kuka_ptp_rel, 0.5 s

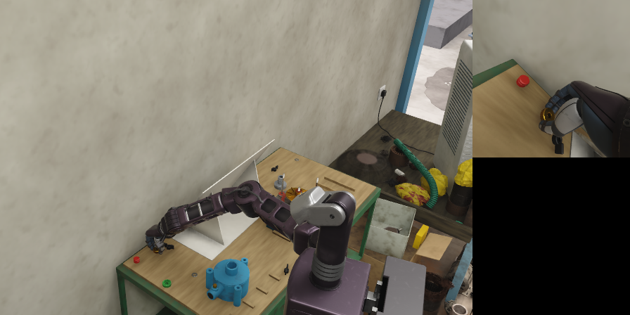R joints 84 39 -120 59 64 -37 61, 642 -329 27, -3 -8 -100, 96 -29 0, 21, tips 13 21 105, 18 55 106, 3 54 106, -11 55 102, -24 58 92. Torso joints 742. Base. Camera -8 799 1238, 27 -79 -54, -94 -35 5

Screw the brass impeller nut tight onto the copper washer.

GRIP(4.6)
SET_thumb({thumb_x 0.9, thumb_y 8.2, thumb_z -2.5})
SET_index({index_x 0.1, index_y -2.9, index_z -0.6})
SET_middle({middle_x -0.1, middle_y 0.7, middle_z -1.5})
SET_ring({ring_x 0.0, ring_y -5.3, ring_z 0.1})
SET_little({little_x -0.1, little_y -6.4, little_z 0.0})
